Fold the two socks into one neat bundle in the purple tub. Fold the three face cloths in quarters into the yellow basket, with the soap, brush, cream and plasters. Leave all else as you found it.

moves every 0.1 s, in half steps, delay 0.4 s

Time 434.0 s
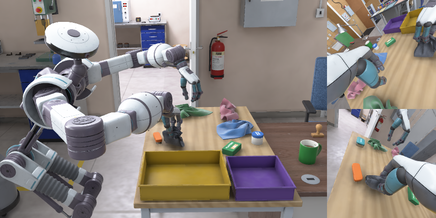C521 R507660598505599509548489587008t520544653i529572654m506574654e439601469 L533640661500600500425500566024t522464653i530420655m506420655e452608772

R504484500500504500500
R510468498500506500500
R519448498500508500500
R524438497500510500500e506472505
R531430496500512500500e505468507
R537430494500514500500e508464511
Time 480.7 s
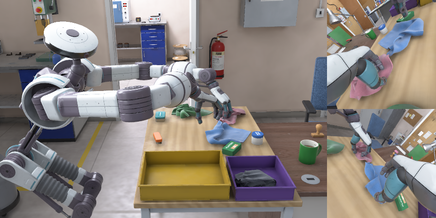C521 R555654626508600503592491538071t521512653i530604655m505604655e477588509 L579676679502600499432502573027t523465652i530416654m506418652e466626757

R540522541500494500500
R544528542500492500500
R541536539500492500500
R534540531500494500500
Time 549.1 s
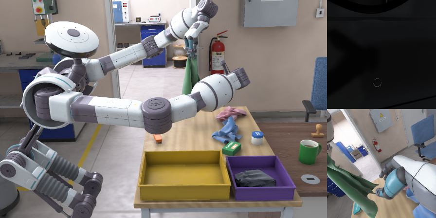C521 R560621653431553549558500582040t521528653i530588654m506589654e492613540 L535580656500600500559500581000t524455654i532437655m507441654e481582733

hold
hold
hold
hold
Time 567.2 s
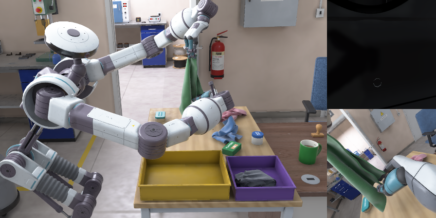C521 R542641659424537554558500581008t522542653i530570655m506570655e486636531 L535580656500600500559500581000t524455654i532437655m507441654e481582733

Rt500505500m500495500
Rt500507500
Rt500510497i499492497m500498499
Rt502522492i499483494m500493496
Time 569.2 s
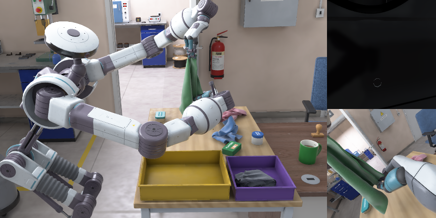C521 R542641660424537554558500581000t523547654i533563655m507558653e486636532 L535580656500600500559500581000t524455654i532437655m507441654e481582733

hold
hold
hold
hold
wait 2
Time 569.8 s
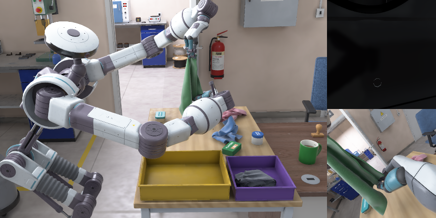C521 R542641660424537554558500581000t523547654i533563655m507558653e486636532 L535580656500600500559500581000t524455654i532437655m507441654e481582733

hold
hold
hold
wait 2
R498496490496502498500
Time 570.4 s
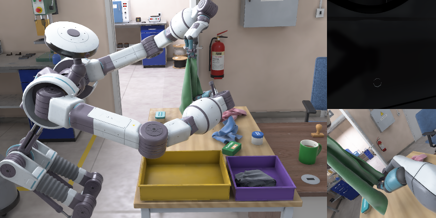C521 R542641660424537554558500581000t523547654i533563655m507558653e486636532 L535580656500600500559500581000t524455654i532437655m507441654e481582733

R497494479496506495500 L500500500500498500500
R496490464493510492500 L500500500500494500500
R496490455491514491500e482472439 L499500502500492500500
R495484448489516490500e475462426 L500500504500490500500
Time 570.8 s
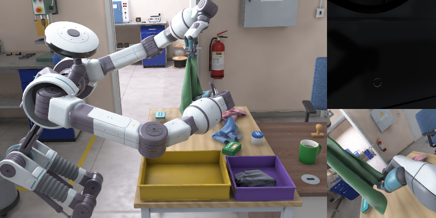C521 R542641660425537554558500581000t523547654i533563655m507558653e486636531 L535580656500600500559500581000t524455654i532437655m507441654e481582733

R493484443488518489500e471458425 L501500507500490500500
R491482442487518486500e467458425 L501500507500488500500
R492480444487518486500e467456432 L501502507500488500500
R492480449488518487500e467454436 L501502507500488500500
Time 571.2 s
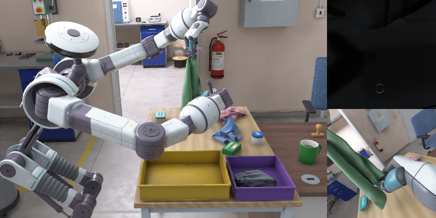C521 R542639653431544557564501577000t523547654i533563655m507558653e482631519 L535581656500600500555500583000t524455654i532437655m507441654e480583734

R493480452488518489500e468452443 L503502508498490499500
R494480454486518488500 L503502508500490500500
R492478458486518488500 L502502510500490500500
R492478462484516487500 L500504509500488500500
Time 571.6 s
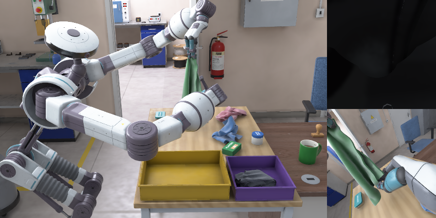C521 R541635640445556561575501566000t523547654i533563655m507558653e475622505 L536581658500600500547500588000t524455654i532437655m506441654e478583737

R493480465481516488500 L500506509500488500500
R494478468480514487500 L502508510500490500500
R494478468479514489500e478440477 L503510513498490499500
R494478468479512489500e480436483 L502512514498490499500
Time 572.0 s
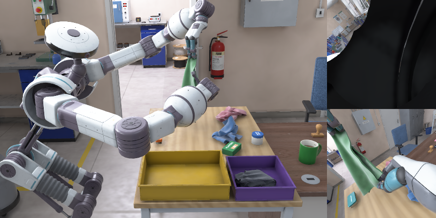C521 R540632631457566561583501556000t523547654i533563655m507558653e469612495 L536581660500600500540500592000t524455654i532437655m506441654e477584740

R492476471479512489500 L502514514500488500500
R494474472479514489500 L502516514500488500500
R494474477479514489500 L503518515500490500500
R494474481476512490500 L503520515500490500500
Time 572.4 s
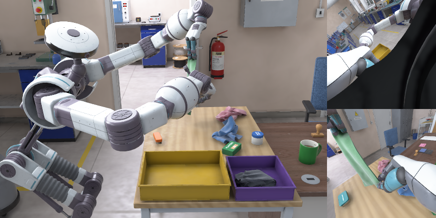C521 R539629625468576556588501548000t522547654i533563655m507558653e464600490 L536583662500600500534500594000t524455654i532437655m506440654e475585744

R495474484476512490500 L503520515500490500500
R495472488478512491500 L501520516500490500500
R495470493478514491500 L502518514500488500500
R493466496475512492500 L502518514500488500500
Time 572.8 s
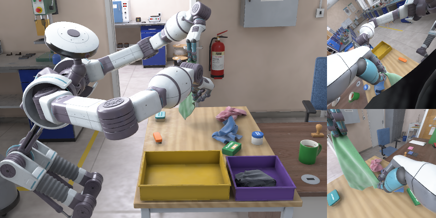C521 R538624619479586547592501540000t522547654i533563655m507557653e461590488 L537587664500600500527500596000t524455654i532437655m506440654e472588748

R494464499475510492500e502438526 L503518515500488500500
R496460500474510494500 L502520514500490500500
R497458501474512494500 L502522514500490500500
R496456503476512494500e513458536 L501524516500488500500
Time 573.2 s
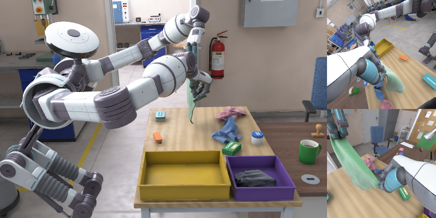C521 R538618616489594532595501530000t522548654i533563655m507557653e460580491 L537591668500600500518500598000t523455654i532437655m506440654e470590752

R496456503476510494500e518472536 L502522514500488500500
R496458503478510495500e519474539 L502520514501490498500
R497462501479508496500e516476535 L504518511500492500500
R497468501484506496500e516486531 L502514510500494500500
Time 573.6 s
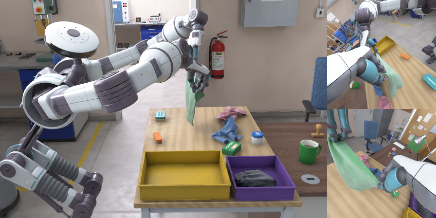C521 R537611616495598518597501523000t522548654i533563655m507557653e462569497 L538595670499600500511500599000t523455654i532437655m506440654e467593756

R498476499487504498500e514496521 L501512507500496500500
R500488500492504498500
R501496498 L501502503500498500500
hold
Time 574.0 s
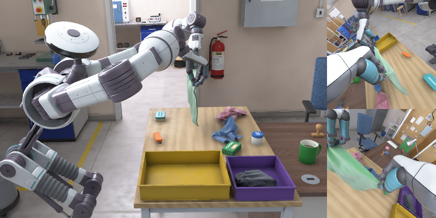C521 R537602616499600504599500517000t522548654i533563655m507557653e465565504 L538599673499600500505500600000t523455654i532437655m506440654e465595759

hold
hold
hold
hold
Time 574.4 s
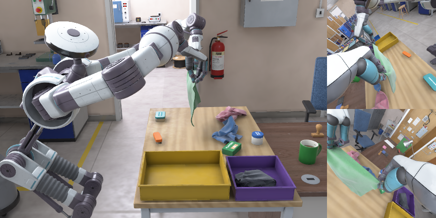C521 R537600616500600499599500514000t522548654i533563655m507557653e466565506 L538600673500600499503501600000t523455654i532437655m506439654e464595759

hold
hold
hold
hold
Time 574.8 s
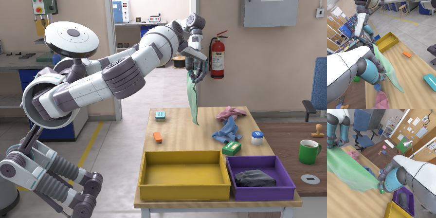C521 R537600616500600499599500514000t522548654i533563655m507557653e466565506 L538600673500600499503501600000t523455654i532437655m506439654e464595759

hold
hold
hold
hold
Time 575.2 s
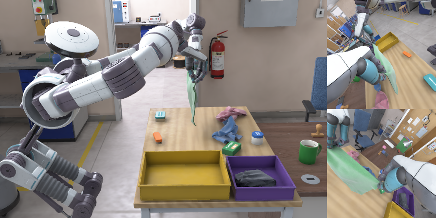C521 R537600616500600499599500514000t522548654i533563655m507557653e466565506 L538600673500600499503501600000t523455654i532437655m506439654e464595759

hold
hold
hold
hold
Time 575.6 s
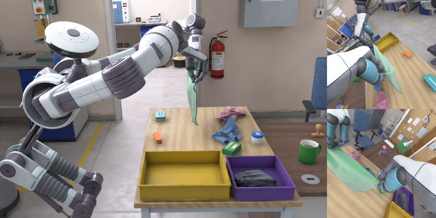C521 R537600616500600499599500514000t522548654i533563655m507557653e466565506 L538600673500600499503501600000t523455654i532437655m506439654e464595759

hold
hold
hold
hold
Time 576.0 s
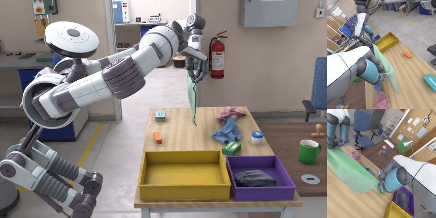C521 R537600616500600499599500514000t522548654i533563655m507557653e466565506 L538600673500600499503501600000t523455654i532437655m506440654e464595759

hold
hold
hold
hold
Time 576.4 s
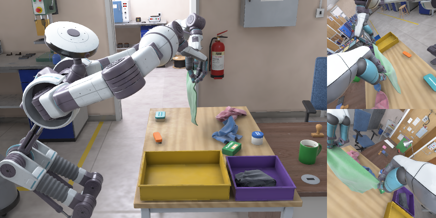C521 R537600616500600499599500514000t522548654i533563655m507557653e466565506 L538600673500600499503501600000t523455654i532437655m506440654e464595759

hold
hold
hold
hold
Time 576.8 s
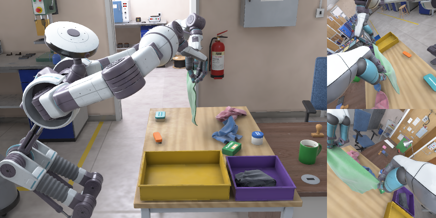C521 R537600616500600499599500514000t522548654i533563655m507557653e466565506 L538600673500600499503501600000t523455654i532437655m506440654e464595759

hold
hold
hold
hold
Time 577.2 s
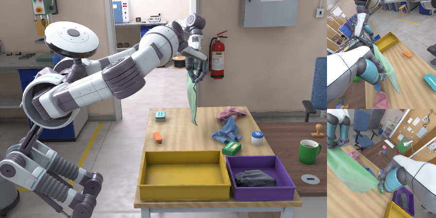C521 R537600616500600499599500514000t522548654i533563655m507557653e466565506 L538600673500600499503501600000t523455654i532437655m506440654e464595759

hold
hold
hold
R510504498 L510504503
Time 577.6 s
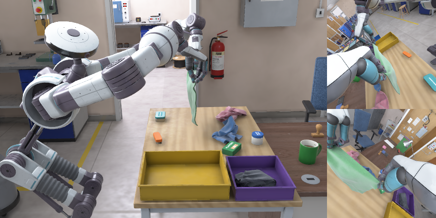C521 R537600616500600499599500514000t522548654i533563655m507557653e466565506 L538600673500600499503501600000t523455654i532437655m506440654e464595759

R521508497 L522508500
R534514499 L534514499e515494483
R540520500 L539518498
R540524500 L542520497
R538528499 L538526495
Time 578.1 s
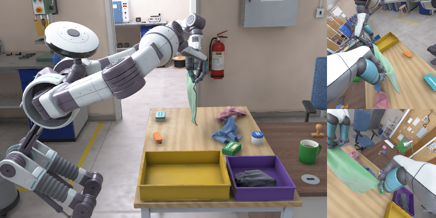C521 R538600616500600499599500514000t522548654i533563655m507557653e467565506 L539600673500600499503501600000t523455654i532437655m506440654e465595758

R531528500 L531528496
R520532501 L520530497
R506532501 L507532499
R496534500 L496532500
